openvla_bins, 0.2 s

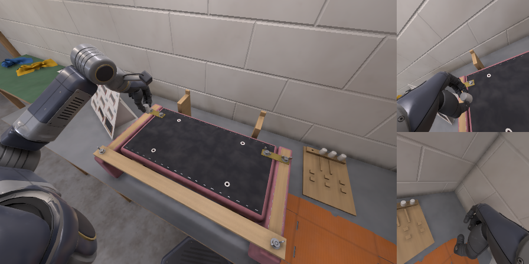R 617 121 368, 0 67 75, 99 -8 7, 18, tips 17 24 106, 17 70 107, 6 44 74, -10 40 66, -21 39 60. L -202 -96 564, 0 67 75, -16 74 -66, 14, tips 15 -32 124, 23 -62 125, 6 -59 124, -10 -43 56, -22 -42 51. Base. Camera 659, 0 -67 -75

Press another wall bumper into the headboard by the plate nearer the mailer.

128 128 128 128 128 128 47 128 128 128 128 128 128 128 128 128 128 128 128 128 128 128 128 128 128 128 128 128 2 128 128 128 128 128 128 128 127 129 128 128 128 128 128 128 128 128 144
